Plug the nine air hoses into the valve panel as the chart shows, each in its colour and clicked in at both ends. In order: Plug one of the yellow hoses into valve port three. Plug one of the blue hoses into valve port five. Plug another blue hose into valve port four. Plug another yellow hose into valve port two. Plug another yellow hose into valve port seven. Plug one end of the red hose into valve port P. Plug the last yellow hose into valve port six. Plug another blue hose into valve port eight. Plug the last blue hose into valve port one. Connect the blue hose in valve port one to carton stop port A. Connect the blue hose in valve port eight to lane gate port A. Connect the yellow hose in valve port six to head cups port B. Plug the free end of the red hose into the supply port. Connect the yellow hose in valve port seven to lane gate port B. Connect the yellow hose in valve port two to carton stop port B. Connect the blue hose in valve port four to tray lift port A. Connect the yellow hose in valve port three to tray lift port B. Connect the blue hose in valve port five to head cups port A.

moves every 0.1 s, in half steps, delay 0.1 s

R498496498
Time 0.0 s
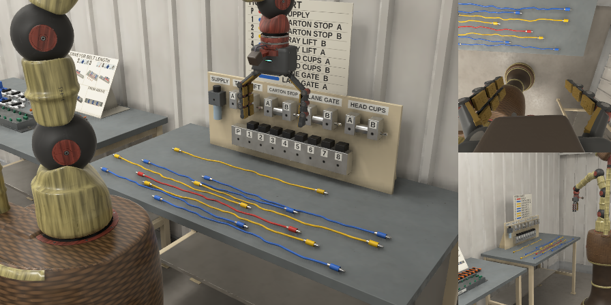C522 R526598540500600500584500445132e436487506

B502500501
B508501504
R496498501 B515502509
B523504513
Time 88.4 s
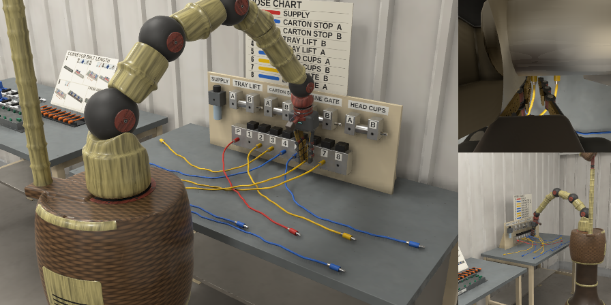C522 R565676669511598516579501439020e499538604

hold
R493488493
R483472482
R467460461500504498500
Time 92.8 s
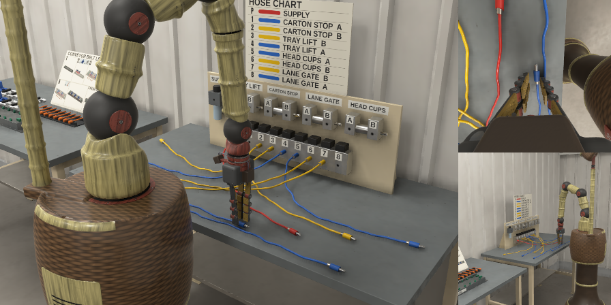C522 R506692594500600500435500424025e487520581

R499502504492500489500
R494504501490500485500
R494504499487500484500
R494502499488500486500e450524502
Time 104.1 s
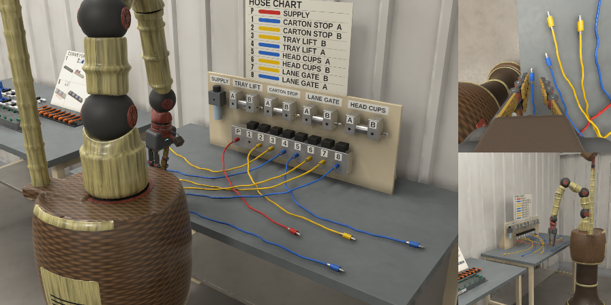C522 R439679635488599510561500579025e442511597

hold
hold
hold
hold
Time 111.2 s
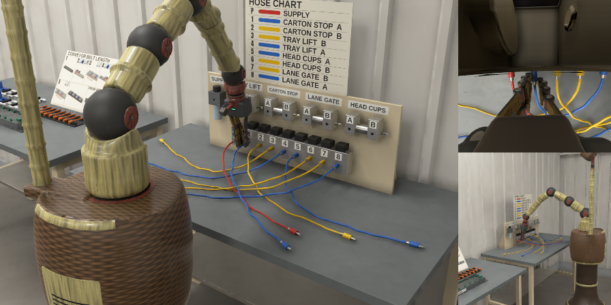C522 R510676709511598515579500439013e471536629

R515492518
R517492518
R517492518
R512492514
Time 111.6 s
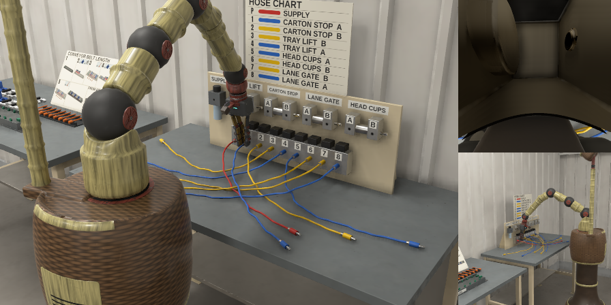C522 R511676710510599513579500439013e471538630

R505494503
R499494496
R499496494
hold
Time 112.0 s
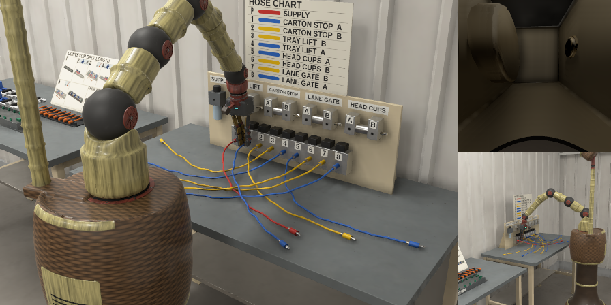C522 R512676711511598515579500439013e471538630

hold
R499494496500500500511
hold
hold
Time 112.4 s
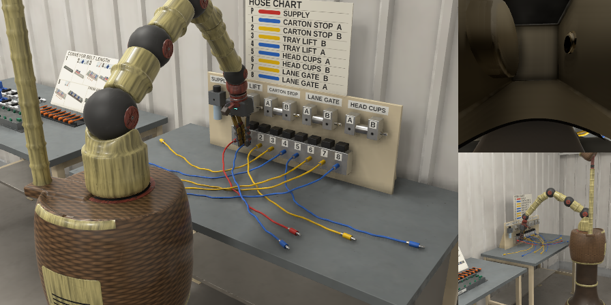C522 R512677711511598515579500439013e471537629

hold
hold
hold
R494490491
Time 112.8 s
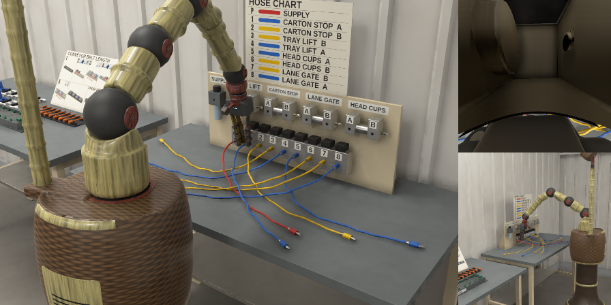C522 R512676711511598515579500439025e471537629

R486472478
R476460453502502500500
R471462422500508500500
R478476398498518500500
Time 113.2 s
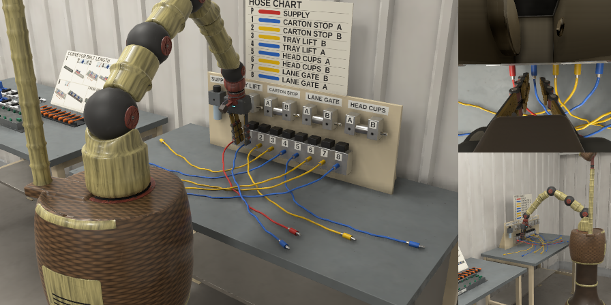C522 R509672707512598516579501439025e469531626

R492490396498530500500
R506500400498538502500
R513504405498542502500
R515502406496542503500
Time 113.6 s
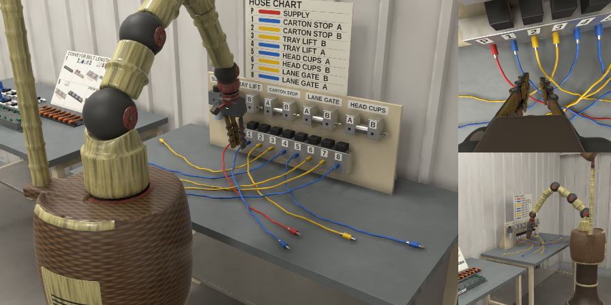C522 R507670687514598513567501425025e468521618

R515502404496542503500
R515502404498542502500
R515502406498542502500
R515502406498542502500
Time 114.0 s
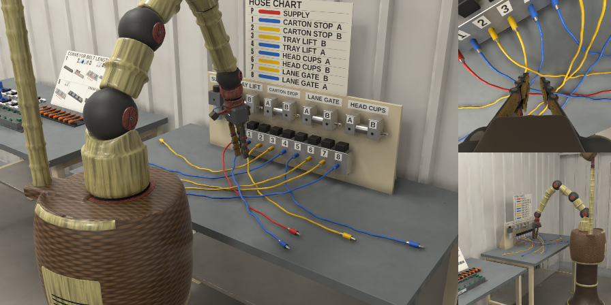C522 R510671669515598508542501409025e470516611

R517502406496542503500
R517504406498542502500
R518502408498542502500
R517502406498542502500
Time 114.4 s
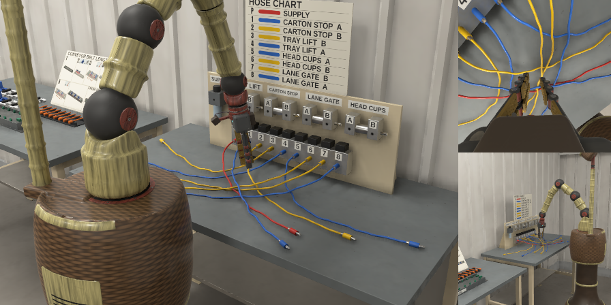C522 R513672650515599503514501401025e473513604

R517502406498542502500
R517502406498542502500
R518502408498542502500
R520502410500542500500
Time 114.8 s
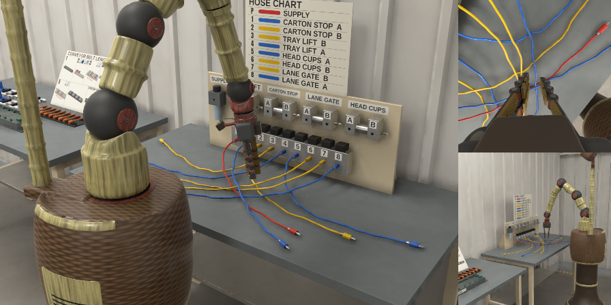C522 R517673631513599499485501401025e478511597

R518504408500542500500
R518502408500542500500
R515502406498542502500
R518500408498542502500
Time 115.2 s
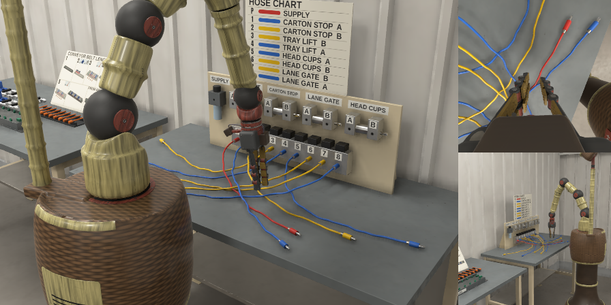C522 R521674613511599496457501410025e482510588

R518502408500542502500
R518502410500542502500
R516502408500540500500
R516500408500540500500
